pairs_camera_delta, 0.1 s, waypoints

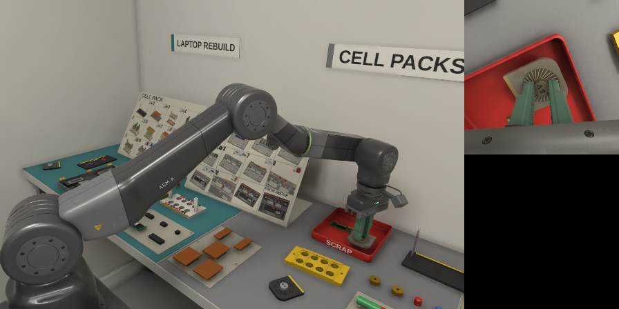R 347 214 896, -4 93 35, -86 15 -48, 16. Base. Camera 553, 3 -93 -35

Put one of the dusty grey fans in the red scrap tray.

position x=-1 y=+13 z=+5 rotation rx=+0.3 ry=+0.0 rz=-0.2 grip=-16 | base forward=+0 left=+0 turn_left=+0.0
